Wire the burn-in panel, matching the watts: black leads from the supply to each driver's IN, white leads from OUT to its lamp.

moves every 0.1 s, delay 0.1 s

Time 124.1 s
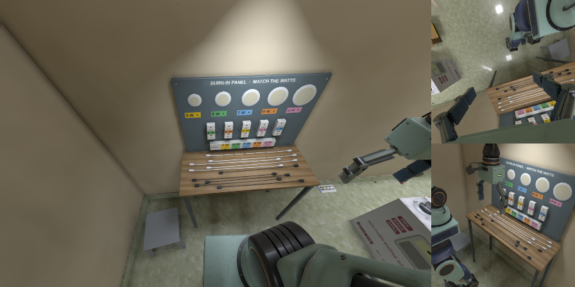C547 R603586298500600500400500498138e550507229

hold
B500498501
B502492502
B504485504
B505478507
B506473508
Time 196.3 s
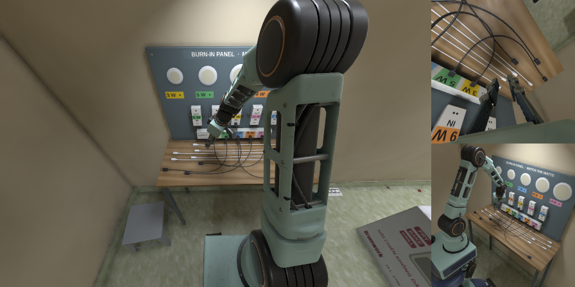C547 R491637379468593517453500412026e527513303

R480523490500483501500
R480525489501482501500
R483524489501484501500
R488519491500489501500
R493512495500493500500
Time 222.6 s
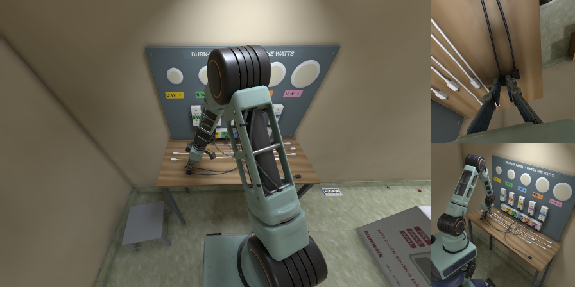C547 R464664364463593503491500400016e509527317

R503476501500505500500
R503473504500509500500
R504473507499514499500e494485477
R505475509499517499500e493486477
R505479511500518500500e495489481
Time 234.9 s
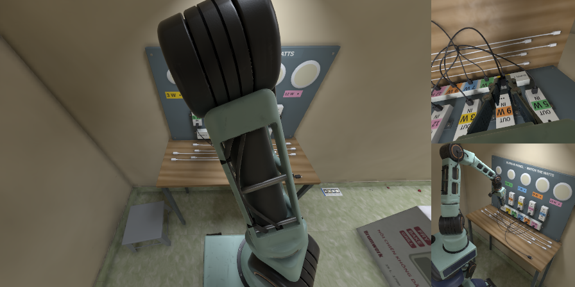C547 R499624391496593537400500491016e500513291

R503502523
R501501515
R500500507501500500500
hold
hold
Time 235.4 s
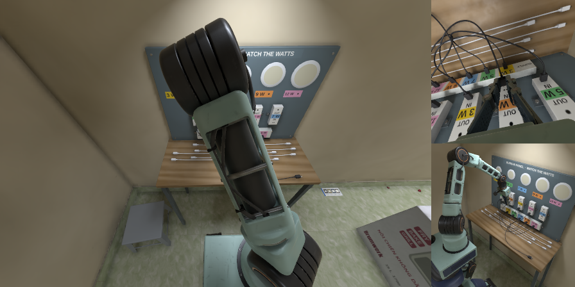C547 R501626402499593537400500497016e497519299

hold
hold
R500499500
hold
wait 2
R502500503
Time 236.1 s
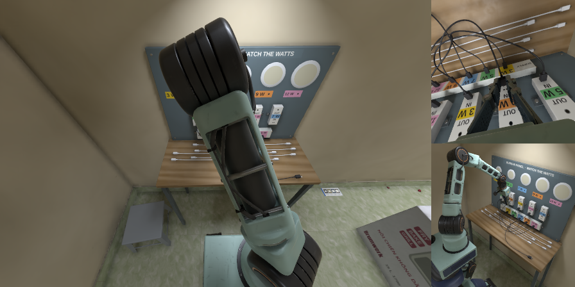C547 R501625402499593537400500497016e497519299

R502500506
R501500508
R500500509e495506506
R500500509
R500500509
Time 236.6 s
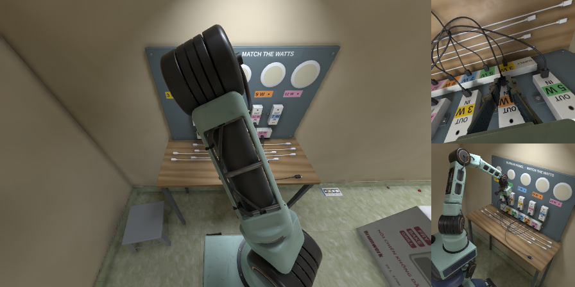C547 R502625406499593537400500497016e496521301

R500500507
R500500506
hold
hold
R500500509
R500500512
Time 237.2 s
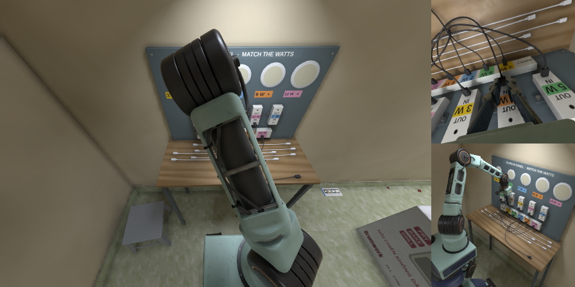C547 R502625407499593536400500497016e495522303

R500500514
R500500512
R500500513
hold
hold
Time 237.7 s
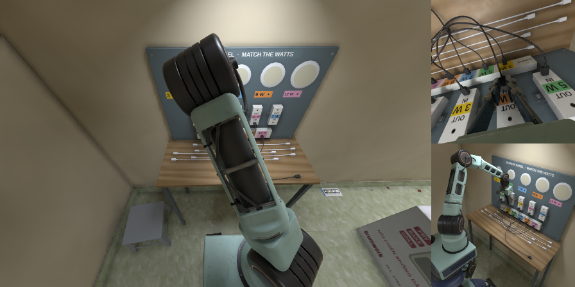C546 R501625409499594534400500497016e495524306

R500500511
R500500505
R500500500
R500500499
hold
hold
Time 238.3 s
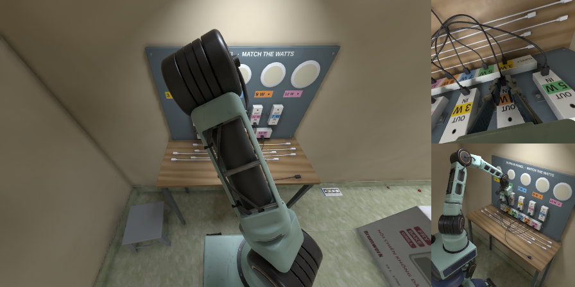C547 R501625407499593537400500497016e496522303

R501500499500500500510
hold
hold
hold
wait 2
R500499500
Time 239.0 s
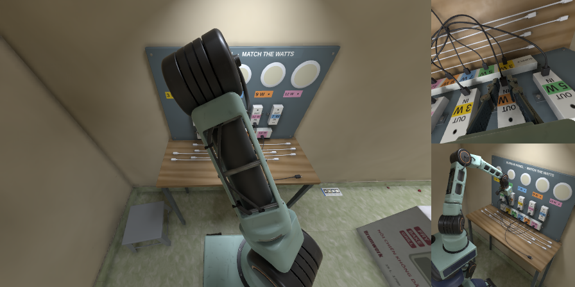C547 R502626407499593537400500497026e496522303

hold
R500495498
R500488495
R504481490500502500500
R512478485500505500500
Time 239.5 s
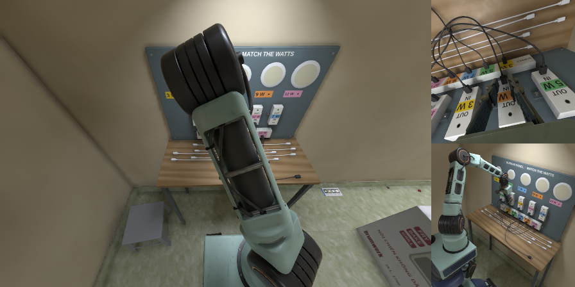C547 R502622406499593537400500498026e496521301

R524483480500509500500
R535491477501514500500
R541497475501516499500
R543500475500517499500e502493485
R544503476499517500500e500496489
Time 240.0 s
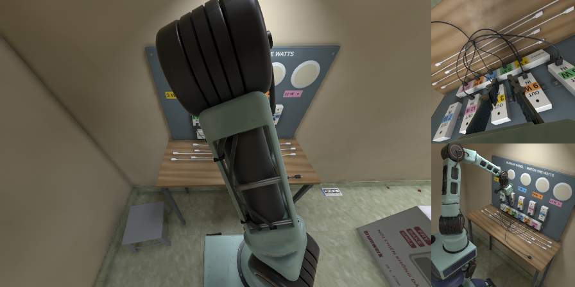C547 R519616394507592538402500520026e500513290

R544506477499517500500
R544509477499517500500
R542511478499516500500
R543514479499516500500
R542516479499516500500
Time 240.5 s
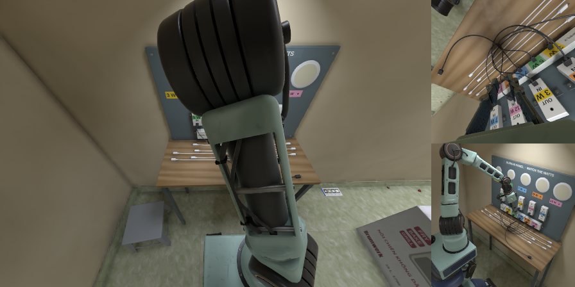C547 R545621380518593532415499552026e503511287

R542518479498516500500
R542519480498516500500
R541520481499516499500
R541520480500516499500
R541520480500516500500e505510523
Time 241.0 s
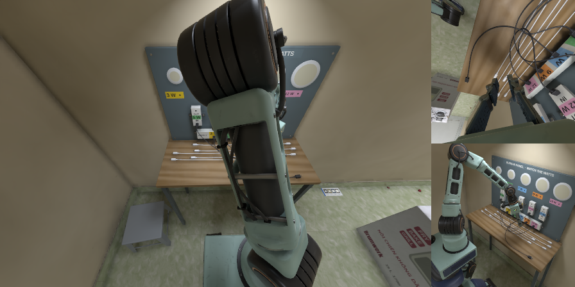C547 R566630370526593524433500574026e504514294

R542521481500516500500e507512526
R541522482500516499500e511513527
R540522481500516499500
R541522481500516499500
R539521483500515499500
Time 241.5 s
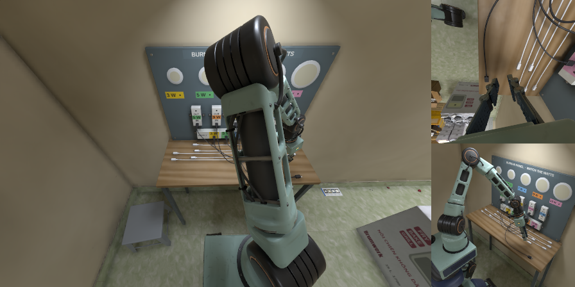C547 R589643359533593515459500591026e510520308

R537521483500514499500
R534520484500512499500
R528516487500510499500
R520512490500507499500
R512507494501504500500
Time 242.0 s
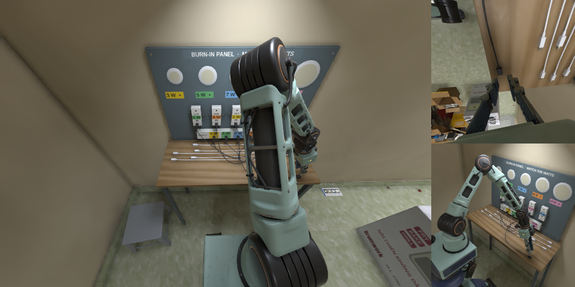C547 R607653351537593507481501598026e521528321

hold
R501500500
hold
hold
R498505500500501500500
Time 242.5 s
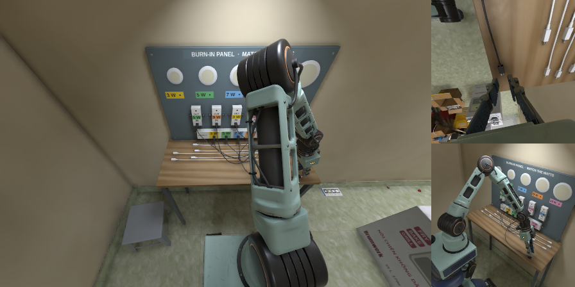C547 R609654350536593507483500599026e525528322

R496511500499502500500
R495516500499502500500
R494519500500502500500
R496518499
R498514499
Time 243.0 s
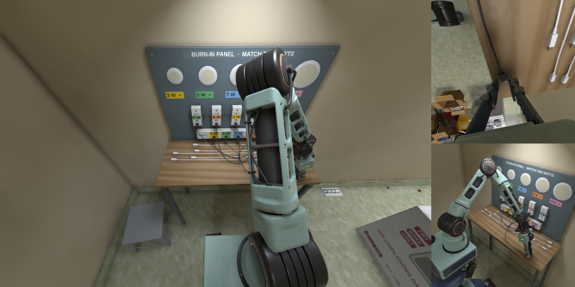C547 R607662350537593505486500599026e525532326

R499507500
R500502500
hold
R500500500500501500482
hold
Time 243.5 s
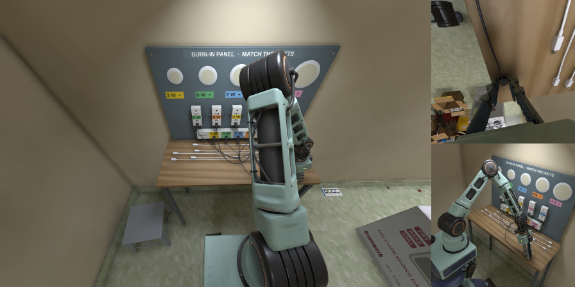C547 R607665350537593505486500599026e527533327

hold
hold
hold
hold
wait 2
R500492501
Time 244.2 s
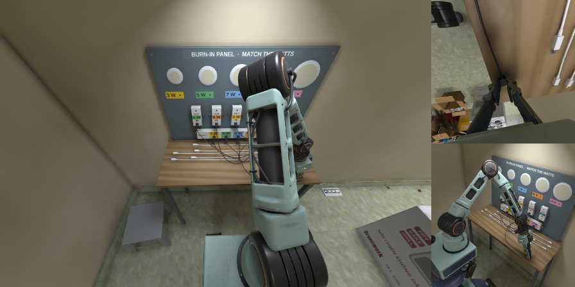C547 R607665350537593504487500599016e526534327

R499484503500499500500
R497477506500495500500
R496474509500490500500
R494474512500486500500
R493476515500483500500
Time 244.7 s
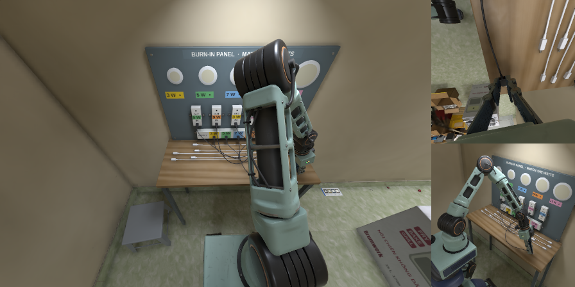C547 R605654353536593509476500597016e523528322

R492477517500481500500e502483480
R491478518500481500500e503485482
R490480519500482500500
R489482521500482500500
R488482523500482501500
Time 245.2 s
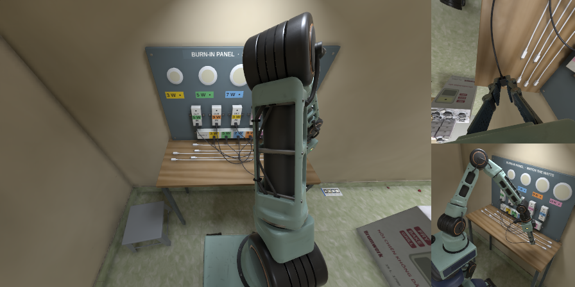C547 R600642363531593521444500583016e525519311

R487483523499482501500
R486484525499481501500
R487485525499482501500
R488487525500482501500
R488488525500481501500
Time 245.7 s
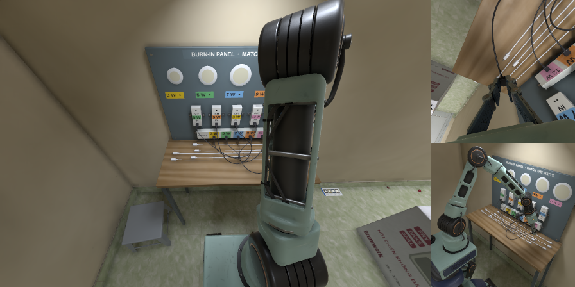C547 R593633376521594528419501558016e528515306

R488489525501481501500
R489490525501481501500
R490492525501482500500
R491494524502482500500
R491495522502482500500
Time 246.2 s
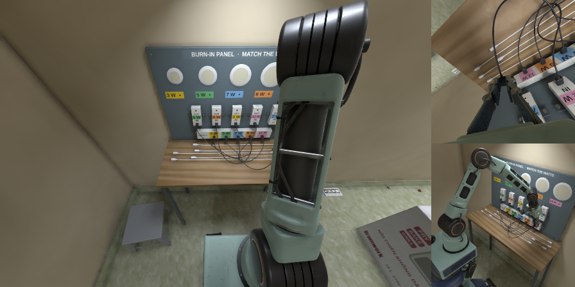C547 R587628390509594534403500526016e534515307

R493495522502482500500
R493497521501484500500
R495499519500488500500
R497500516500494500500
R499500513
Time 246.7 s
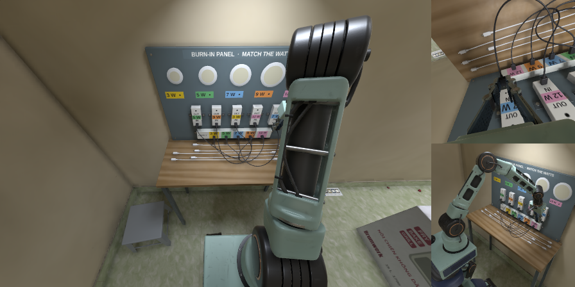C547 R584626401499593536400500498016e540518311

R500500508501500500500
hold
hold
hold
R501499503
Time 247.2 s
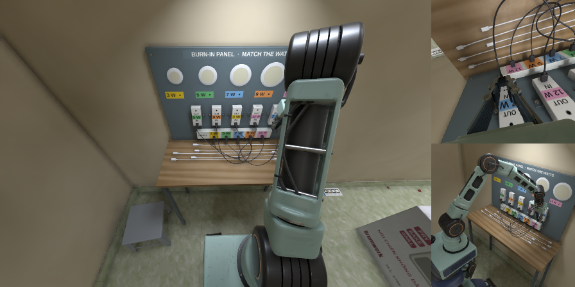C547 R584626404499593537400500498016e541520313

R502499506
R501499508e497506507
R500499509
R499500510
R500500509
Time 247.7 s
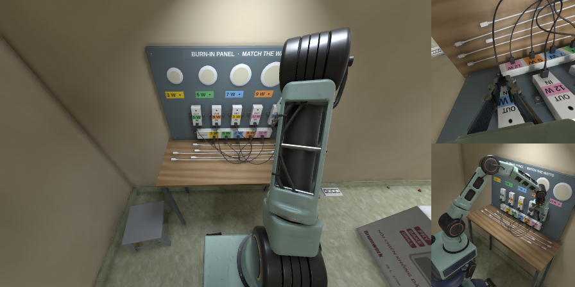C547 R584625408499593537400500498017e540522316

R500500507
R500500506
hold
hold
R500500508
R500500511
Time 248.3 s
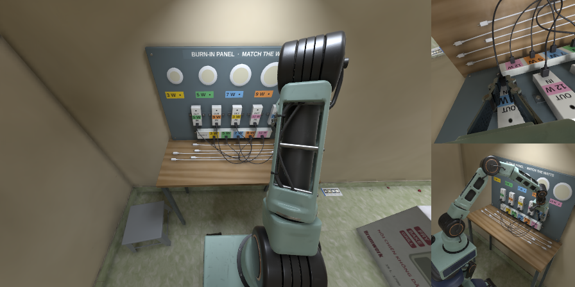C547 R584625409499593536400500498016e540523318

R500500513
R500500515
R500500515
hold
hold
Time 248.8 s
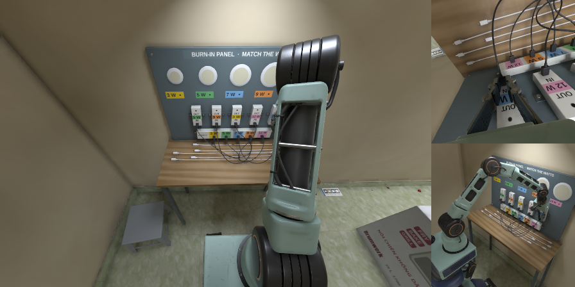C547 R584625411499594534400500497016e540525320

R500500511
R500500505
R500500499
R500500498
hold
hold
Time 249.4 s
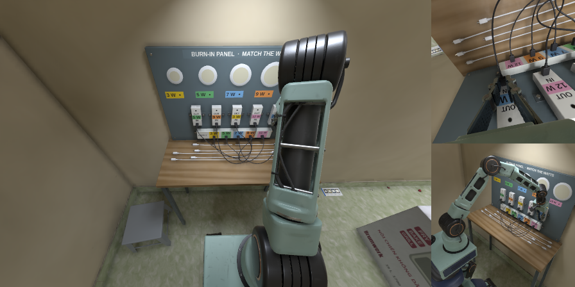C547 R584625409499593537400500498016e540523317

R500499498500500500510
hold
hold
R500500500
R500496499
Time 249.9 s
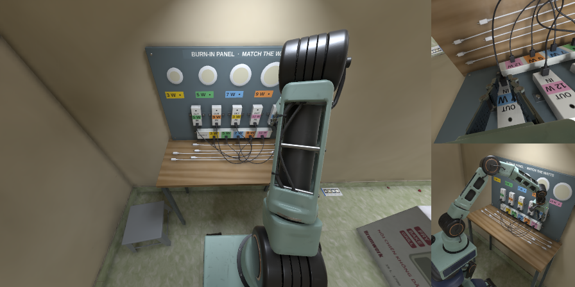C547 R584625409499593537400500498026e540523317

R500488495
R496480489500498500500
R488476484500495500500
R476477479500491500500
R465484476501487501500
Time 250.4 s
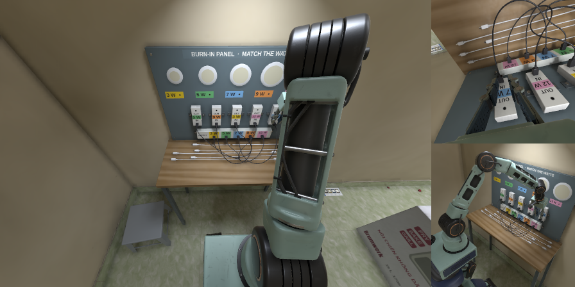C547 R580616403497593537400500492026e539518311

R460489475501485501500
R458490474500484501500
R456491473500483500500
R457493474500484500500
R457496476500484501503
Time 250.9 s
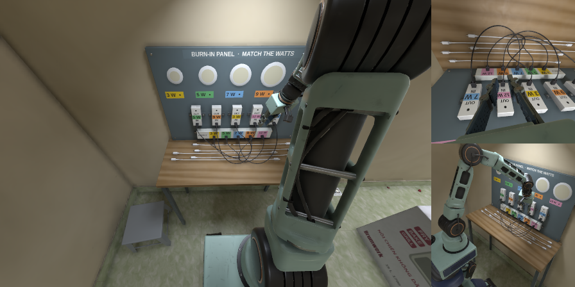C547 R558610389486592537407500464026e536508293

R457499478500484501500
R457503479500485500500
R457506480499485500500
R456511481499485500500
R456515483499486500500
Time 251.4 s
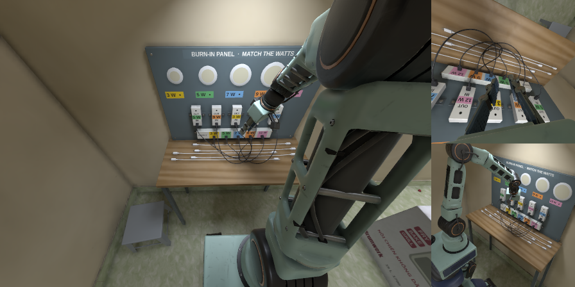C547 R531612376476592531423501436029e533503280

R456518485499486500500
R457519486499486500500
R457521487499487499500
R456522488499487499500
R458522492499488500500e486505516
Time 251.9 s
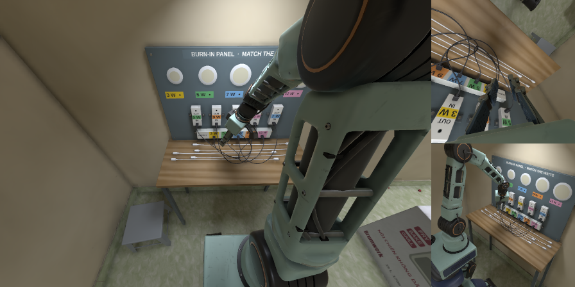C547 R509622369471593523440501420029e530504282

R459523496499490500500e485507520
R460523501500491500500
R461524505500492500500
R461525510500494500500
R462526515500496501500
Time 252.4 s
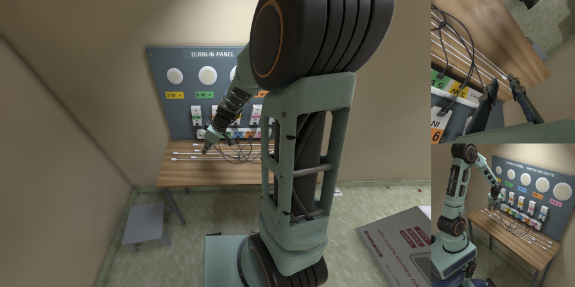C547 R487636369468593516455500411029e522509294

R463526519500497501500
R464527521501497501500
R468525523501498501500
R477521526501498501500
R491515529
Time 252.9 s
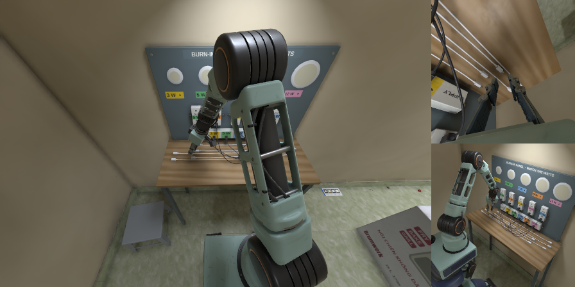C547 R468650380466593514461499408029e512521311

R503510532501500501500e497519519
R510505529
R510502523
R508500515
hold
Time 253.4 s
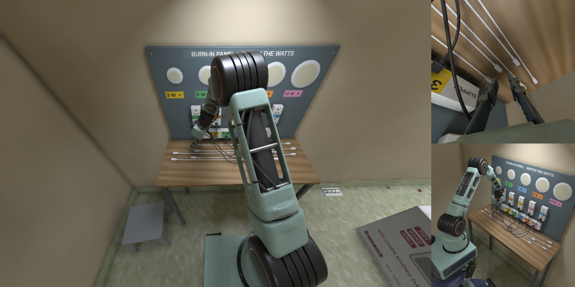C547 R469654394465593514461500408029e510530321

R501500501
hold
hold
R496503500500500500491
R491507499500500500478
R486512498500499500500
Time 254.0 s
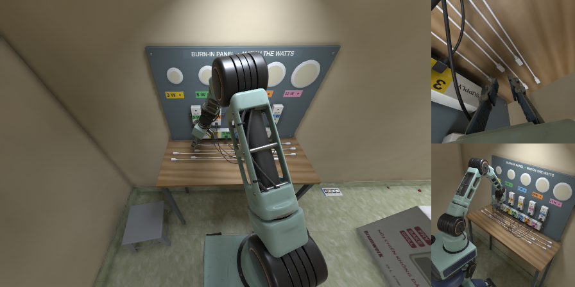C547 R469654395466593515461500408027e510531321

R485515498500499500482
R489517498
R494515499
R498512500
R499510499499500500532
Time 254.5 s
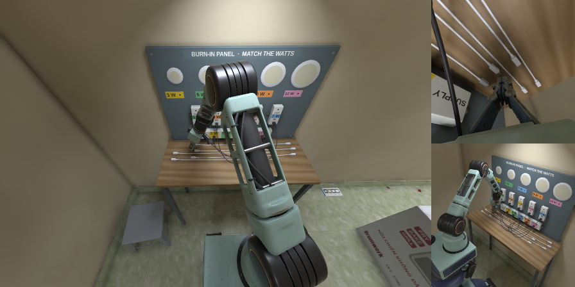C547 R464662395465593515462501408000e507536324

R499509497
R500507496
R502507496
R506507497
R511506497
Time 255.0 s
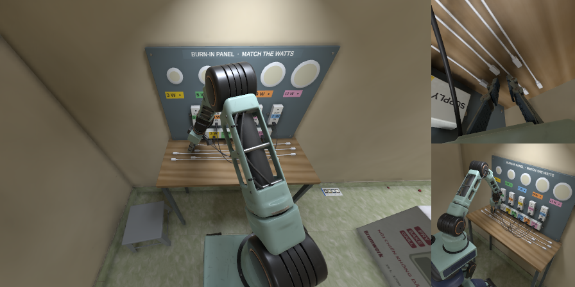C547 R464663395466593516462502408029e507536325

R515506498
R517505500
R517503502
R513500500
R510500500
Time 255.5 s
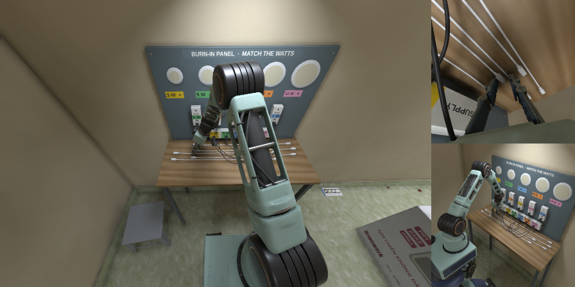C547 R471664394466593515462501408032e512536326

hold
R501500500
hold
R500500500500500500468
hold
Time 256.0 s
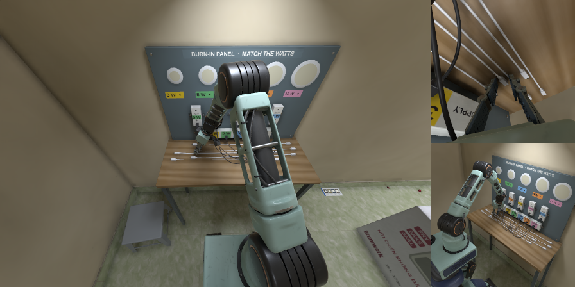C547 R473664394466593514462500408032e514535326

hold
hold
hold
hold
hold
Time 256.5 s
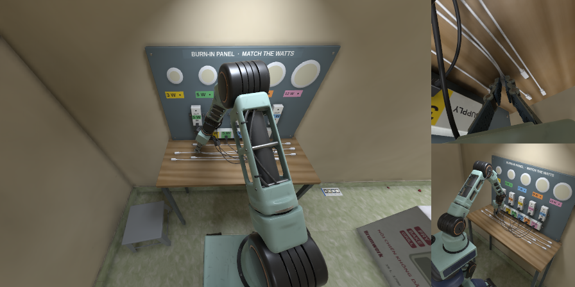C547 R473664394465593514462500408011e514535326

hold
R497495496
R494488491
R493481484500501500500
R495478476500502500500e497476477
R500478466500505501500e502471471
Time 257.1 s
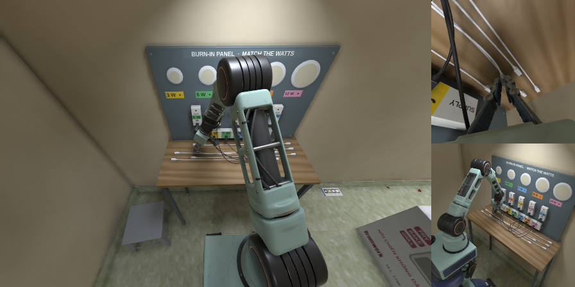C547 R471660390466593515461500408011e513531322

R506480460500508501500e508469467
R511480458500510501500e510470464
R513478461499510501500
R516476468498510500500
R521474478498511498500
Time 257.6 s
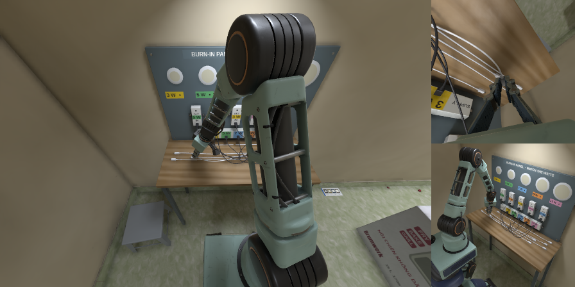C547 R475648369466592521448500415011e517515303

R526471488497511497500
R530468496495512496500
R533467503495513495500
R533467508496513495500
R531468512496514496500
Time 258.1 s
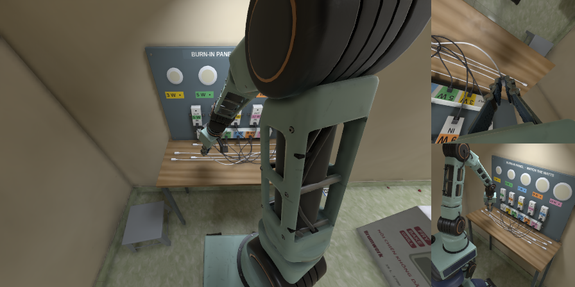C547 R489631363476594522430499429011e520505284

R526470516497515497500
R519473520498516497500
R514475524499516498500
R507479528501516499500
R501482530503517500500
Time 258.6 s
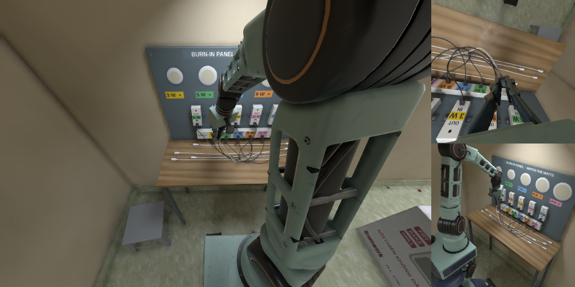C547 R502615372487596523413500452011e522504280

R499483532504517501500
R498485532504517501500
R498488531504517501500
R498490530505516501500
R499493528505513501500
